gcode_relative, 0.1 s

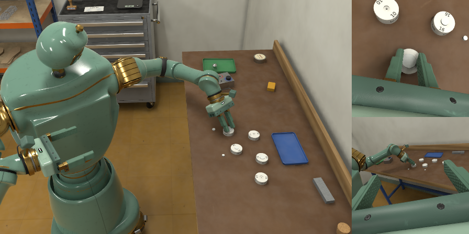R 405 -58 315, 2 100 -7, 100 -2 1, 110. L 388 549 32, 62 6 -78, 10 -99 0, 24. Camera 1102 -224 980, -62 44 -65, 58 81 -1

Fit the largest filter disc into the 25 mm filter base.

T2 G91 G1 X-0.3 Y0.0 Z-0.3 A0.2 B-2.2 C0.0 S20.3
